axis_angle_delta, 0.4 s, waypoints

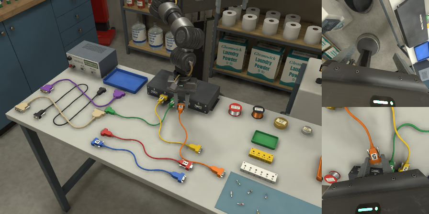R 698 -372 74, 8 -4 -100, -44 -90 0, 31. L 452 -69 336, 0 0 -100, 0 -100 0, 110. Camera 1543 -669 861, -72 18 -67, 27 96 -3

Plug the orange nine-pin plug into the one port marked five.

right position: 1.3 5.3 -2.8; rotation: -0.02 -0.01 -1.00 18.3; gripper: 2.2
left position: 0.0 0.0 0.0
